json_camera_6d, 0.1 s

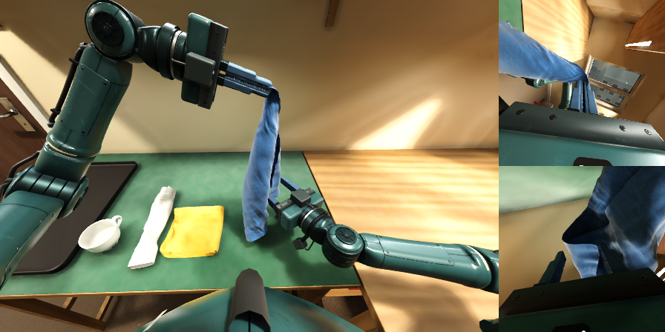R 70 58 481, -52 -46 72, -85 33 -41, 64. L 22 -130 282, 95 25 21, 32 -74 -59, 2. Base. Head 0 40. Camera 1311, 0 -77 -64
{"right": {"position": [0.070, 0.058, 0.481], "rotation": [0.045, 0.824, 0.565, -0.854, 0.325, -0.407], "gripper": 0.064}, "left": {"position": [0.022, -0.130, 0.282], "rotation": [-0.012, -0.624, 0.781, 0.324, -0.741, -0.588], "gripper": 0.002}, "base": [0.000, 0.000, 0.000], "head": [0.000, 0.697]}

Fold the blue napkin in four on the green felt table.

{"right": {"position": [0.072, 0.058, 0.480], "rotation": [0.044, 0.825, 0.564, -0.863, 0.316, -0.395], "gripper": 0.054}, "left": {"position": [0.022, -0.130, 0.282], "rotation": [-0.012, -0.625, 0.781, 0.324, -0.741, -0.588], "gripper": 0.000}, "base": [0.000, 0.000, 0.000], "head": [0.000, 0.698]}
